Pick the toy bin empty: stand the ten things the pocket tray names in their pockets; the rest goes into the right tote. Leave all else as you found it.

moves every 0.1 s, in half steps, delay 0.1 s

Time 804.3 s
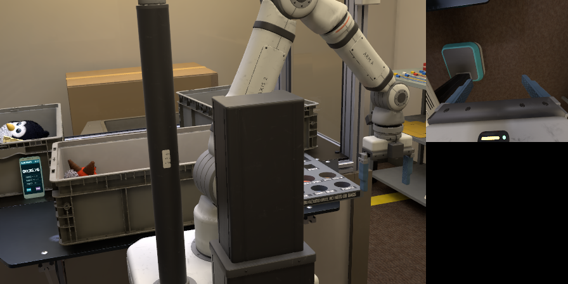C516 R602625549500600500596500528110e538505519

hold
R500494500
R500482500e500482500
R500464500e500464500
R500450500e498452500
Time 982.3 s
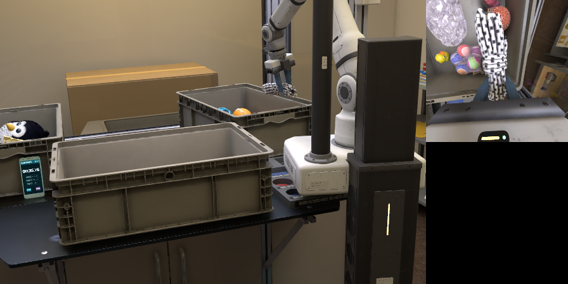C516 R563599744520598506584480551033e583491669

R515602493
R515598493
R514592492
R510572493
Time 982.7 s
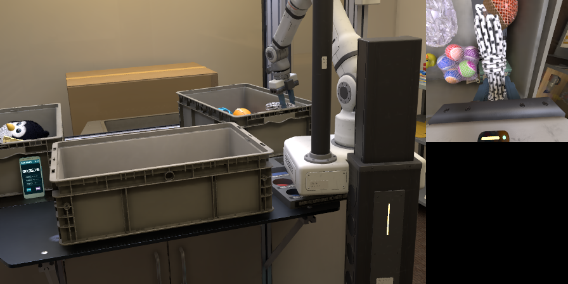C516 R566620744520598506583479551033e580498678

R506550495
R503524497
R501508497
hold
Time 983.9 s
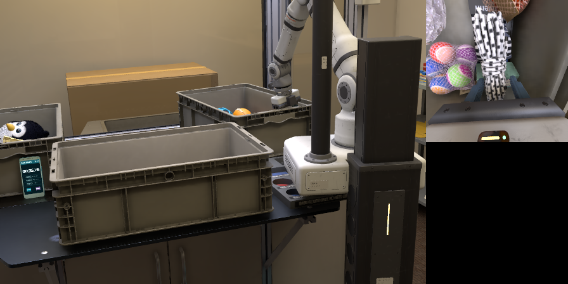C516 R568633743520598506583479551063e579504684

R500496500
R497476499
R495454498
R492436497
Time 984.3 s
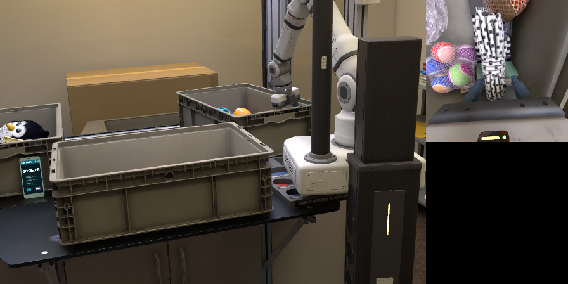C516 R567630743520598506583479551063e579503683

R490430493
R480426485498500501500
R468424473499502503500
R452426456500504504500
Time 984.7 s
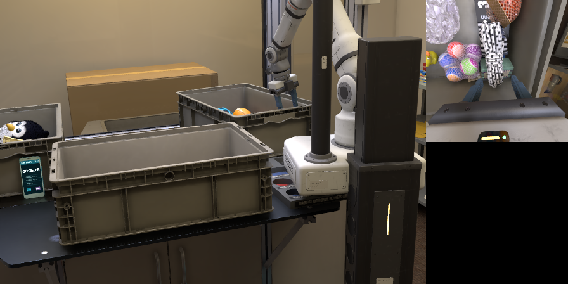C516 R564616741520598506584480551063e581496675

R442434443499506507507
R430444433498512510500
R422452428496516515500
R418458425495518518500
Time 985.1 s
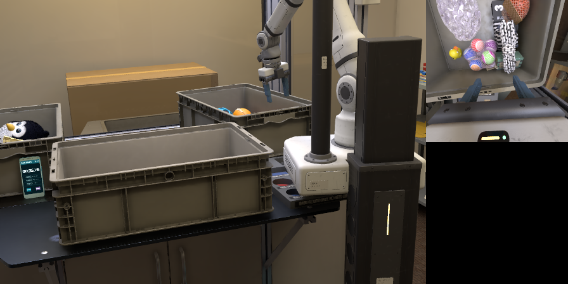C516 R552603729515599505588485546070e581489663

R417464423496518520500
R420468424497514517500
R426470428497512512500
R440476444497508508500
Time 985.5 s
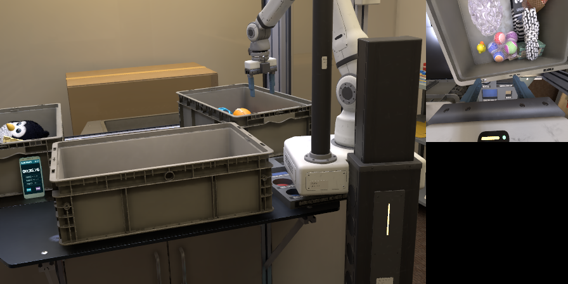C516 R535596713503600502593496536070e581485652

R456484461
R475492478497502503500
hold
hold
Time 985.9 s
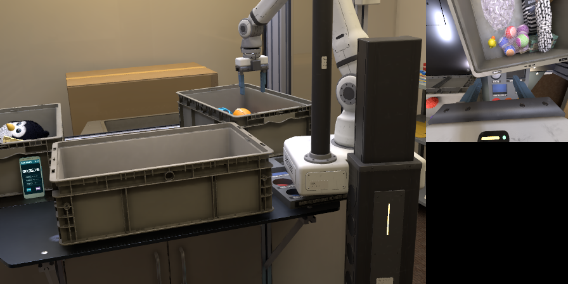C516 R528592706500600500594500533070e580483647

hold
hold
B497500497
B491500491
B484500483
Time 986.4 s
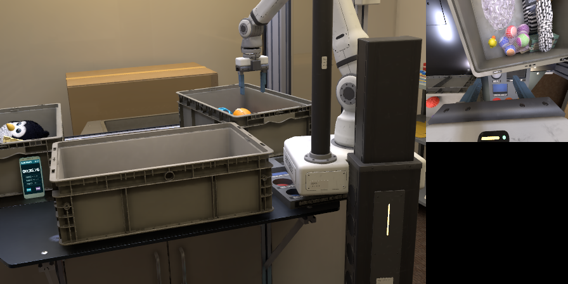C516 R528593706500600500594500533070e580483647

B477500474
R502498499 B470500467
B464501458
B459501449
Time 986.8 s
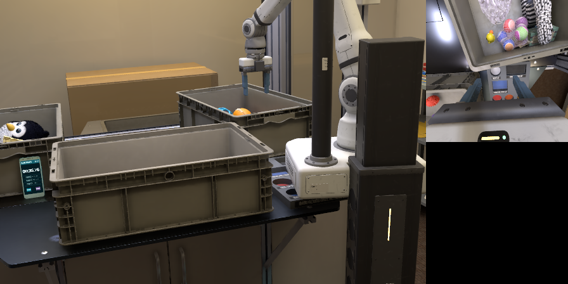C516 R532593700500600500595500530070e582483639

B454501442
B449502435
R502500499 B445503428
B443503423
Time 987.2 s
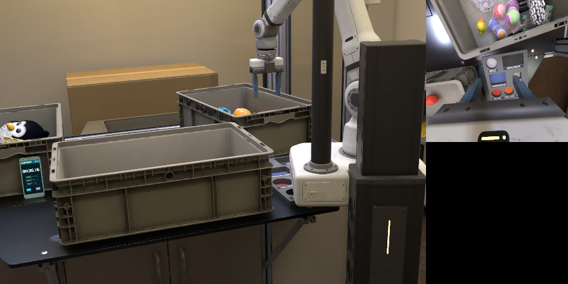C516 R541593689500600500598500520070e584483623

B440504417
B438505414
R499500498 B438505415
B440505416
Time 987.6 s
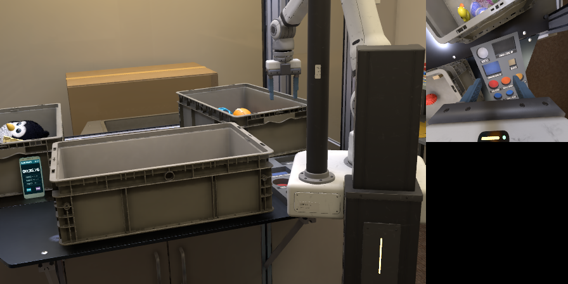C516 R554592673500600500600500506070e587483602

B440507414
B440509417
B445506427
B450505434
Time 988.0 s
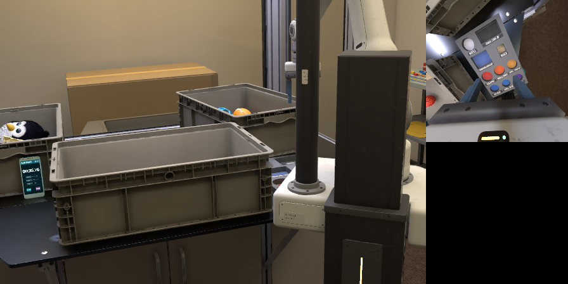C516 R566592656500600500599500488070e587483580

R505502504 B453507437
B457508446
R491498499 B464506457
B471506467
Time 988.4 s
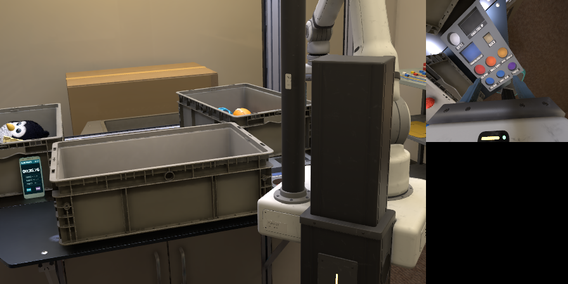C516 R576592640500600500596500474070e586483563

B476507479
R491500500 B482507491
R496500500 B490506498
B497506504
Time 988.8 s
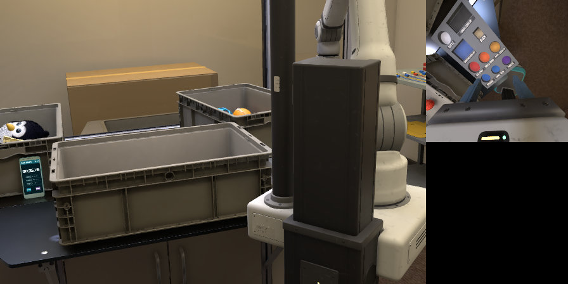C516 R581592632500600500594500465070e584483553

B502506511
B505506520
B508507531
R499500502 B511507542
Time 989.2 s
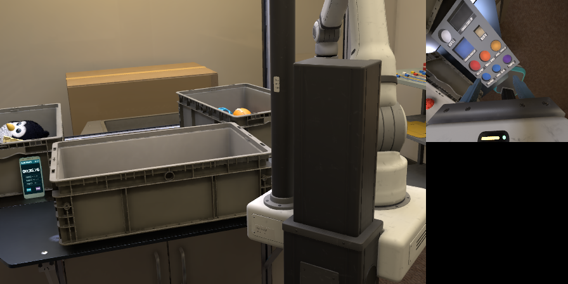C516 R579592632500600500594500467070e583483553

B515507552
R498500499 B517508561
B521509570
B523509576
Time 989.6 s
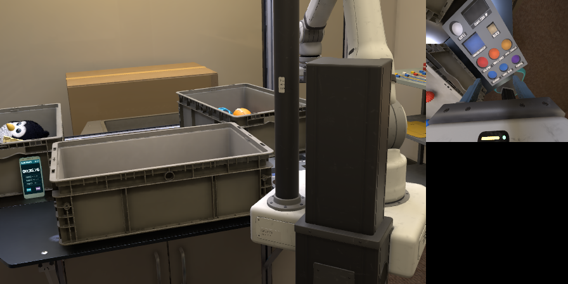C516 R565592634500600500598500479070e579483557

R498502503 B524509581
B525509587
B527511590
B527511594
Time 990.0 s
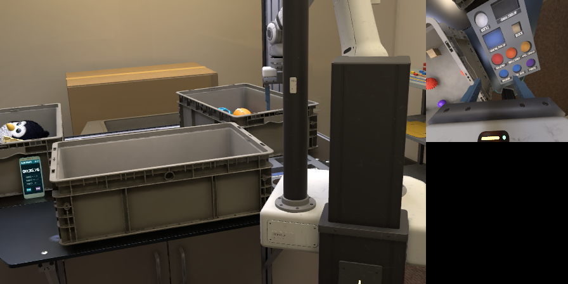C516 R543592636500600500600500500070e573483563

B524509595
B524512592
B524516585
B521514582
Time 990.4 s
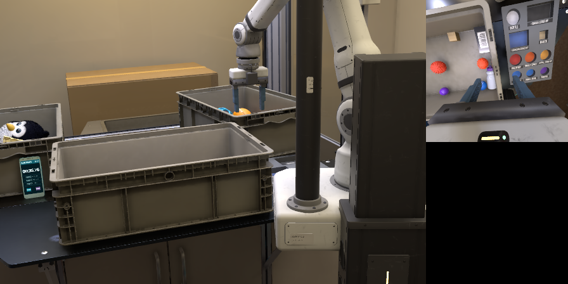C516 R517592632500600500597500525070e564483570

B519513577
B518518566
B514519560
B510517552
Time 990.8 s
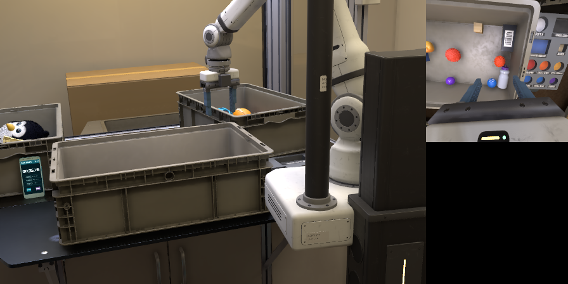C516 R495592625500600500589500545070e555483574

B510521537
B507523524
R493506507 B503521514
B500521509
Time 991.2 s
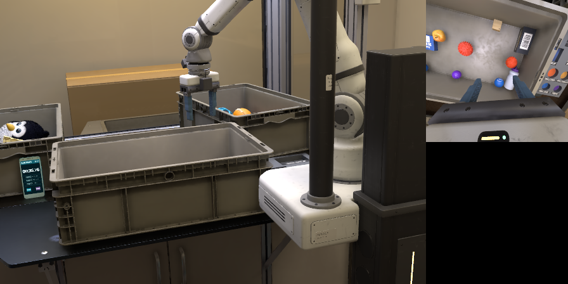C516 R483593618501600500582500557070e550483575

hold
hold
hold
hold
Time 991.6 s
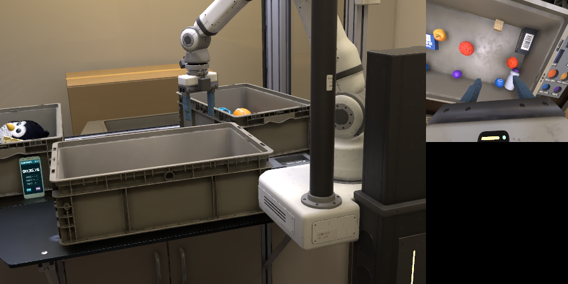C516 R483593617500600500582500558070e550483575

hold
hold
hold
R486514498500500500518 B500500500
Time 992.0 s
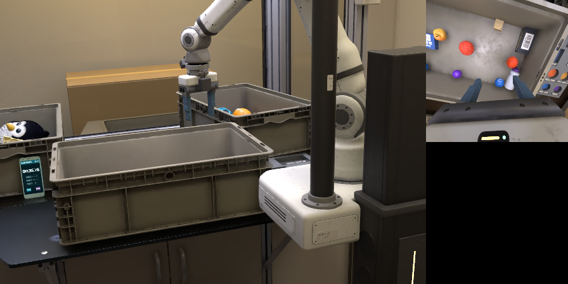C516 R483592617500600500582500558070e550483575

R467532495
R448550494
R440560493500498500500
R436564491
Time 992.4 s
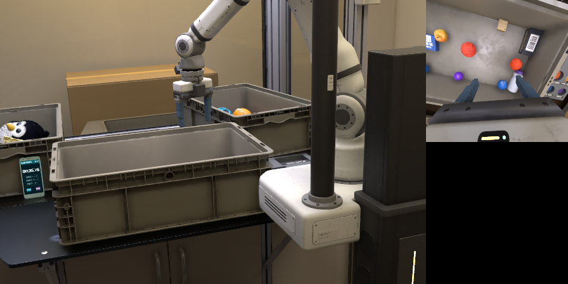C516 R478598616500600500582500558088e544486577

R434566490
R432564492
R432564492500498502500
R434564492
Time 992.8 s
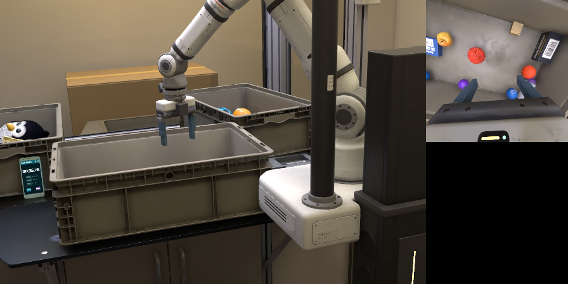C516 R464611614501600500581500558088e529494581

R434564492
R436564491
R438560491
R450548493500498500500
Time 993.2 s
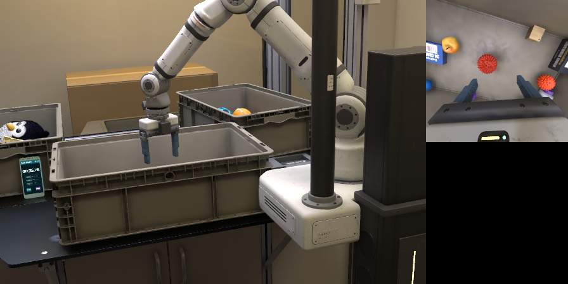C516 R451625613500600500581500559088e516505584

R465534495
R481518497
R492508499500500502500
hold
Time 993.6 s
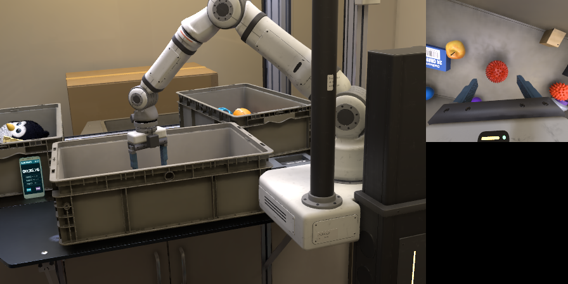C516 R443633611501600500580500559088e508513585

hold
hold
R504518497
R506540497
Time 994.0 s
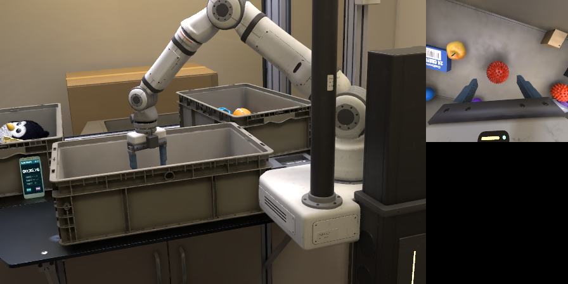C516 R443633612500600500580500559088e508513585

R506554497
R502554500
R502548500
R502542500
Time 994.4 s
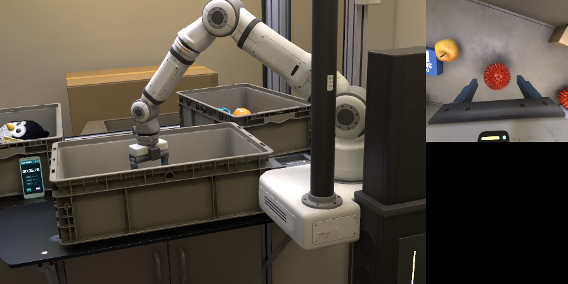C516 R443644611500600500580500559088e505518586

R500536500
R500530500
R500520500
hold
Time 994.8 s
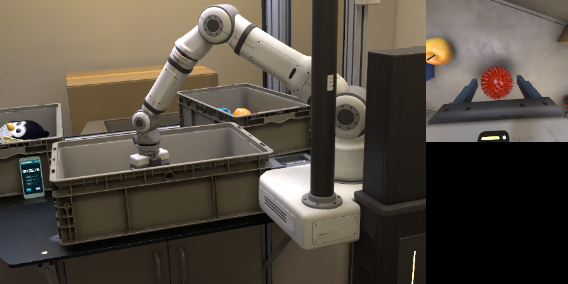C516 R444651611500600500580500559088e502522588

hold
R500498500500500500460
R500498500500500500460
R500498500500500500460
R500498500500500500460
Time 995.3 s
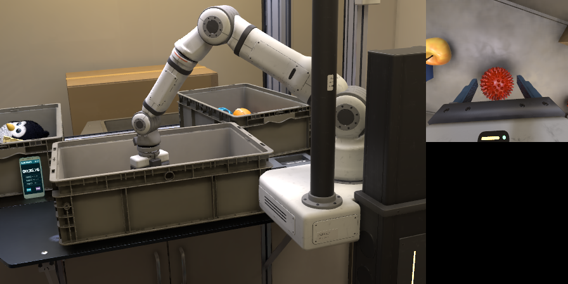C516 R444651611500600500580500559085e502523588

R500500500500500500460
R500500500500500500490
R500500500500500500490
R500498498500500500490
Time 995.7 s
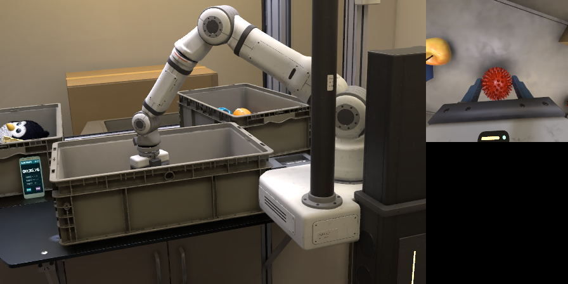C516 R444651611500600500580500559066e502523588

R500498498500500500490
R500500500500500500490
hold
hold
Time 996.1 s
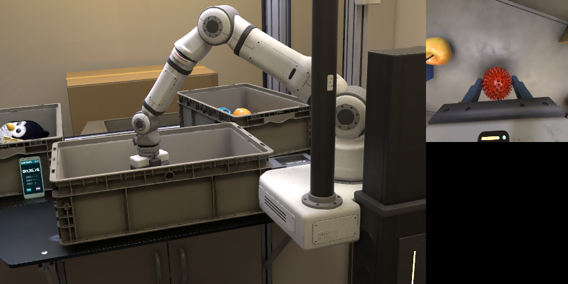C516 R443651611500600500580500559065e502523588

R500498500
hold
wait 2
R500476500
R502452500
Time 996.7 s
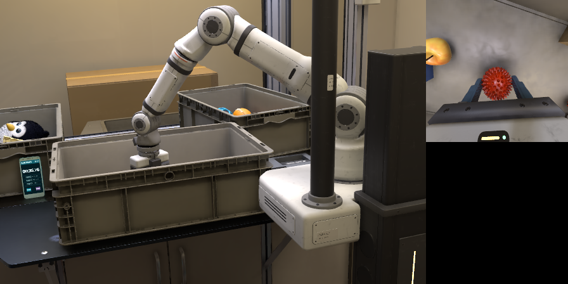C516 R444651611500600500580500559065e502523588

R508432501
R516426502
R529416506
R544408510
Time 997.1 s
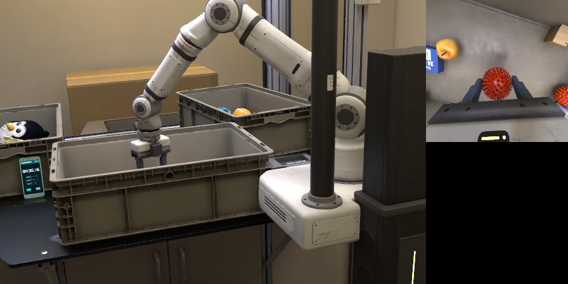C516 R445637612500600500580500559065e507515586

R558406511
R567406514
R573408515
R580412518498500498500
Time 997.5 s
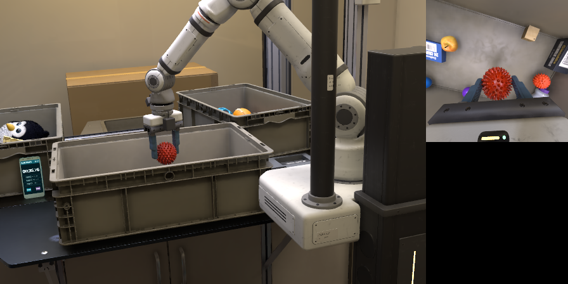C516 R457618614500600500580500560065e521501584

R588424519
R594436522498500498500
R603452523497500496500
R609464524
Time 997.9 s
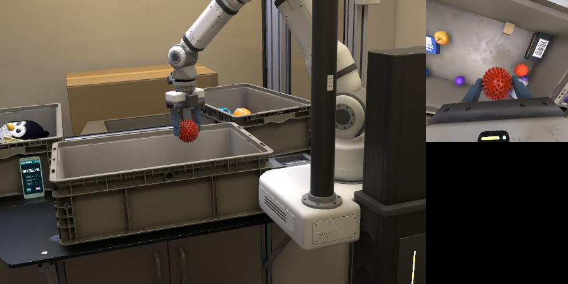C516 R475603619500600498580501559065e537490581

R615480525497500496500
R617490525
R617498525495500497500
R615500525
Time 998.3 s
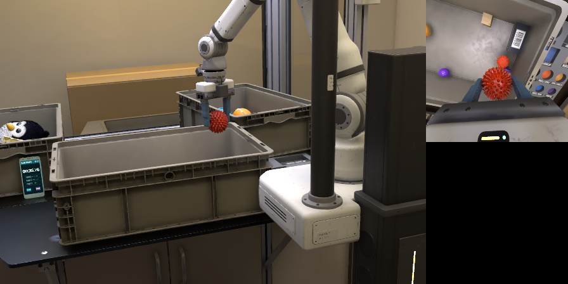C516 R498599624501600497580501559065e552483578

R615502527495500497500
R615502527
R615510527498500498500
R611524526498500498500
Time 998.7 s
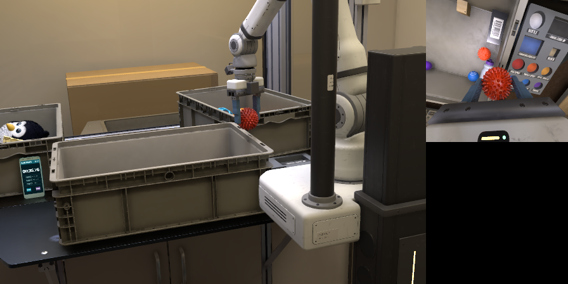C516 R522599629502600494580502559065e563480577

R598550522497500496500
R580574518
R561594515
R546604511
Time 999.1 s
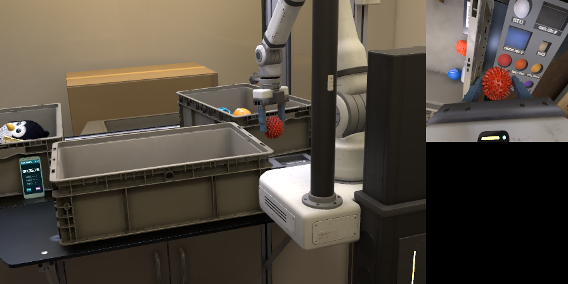C516 R540611634503600492581502559065e567481582

R531606507
R521604503500500500500
R510600500
R506594499
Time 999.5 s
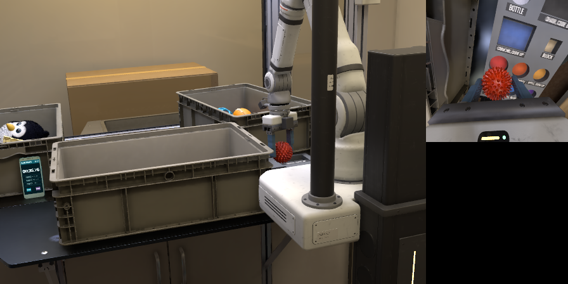C516 R546632635503600492580502559065e562489599

R502576500
R500556500
R500532500
hold
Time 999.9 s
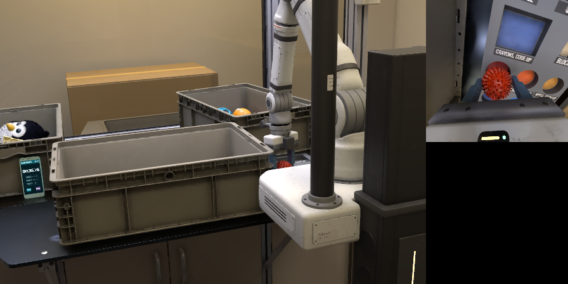C516 R547647635503600492580502559065e556498613

hold
R500498498
hold
hold
R499506504
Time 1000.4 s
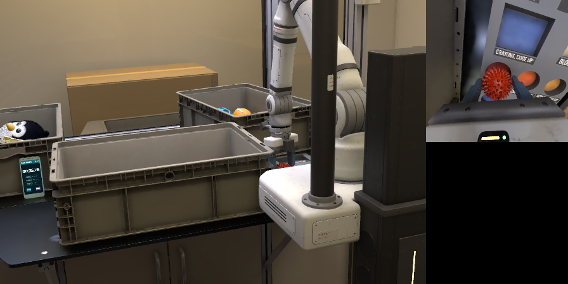C516 R547648635503600492580502559065e556500614

R497512509
R499516508
R501516504500500500519
R500510500
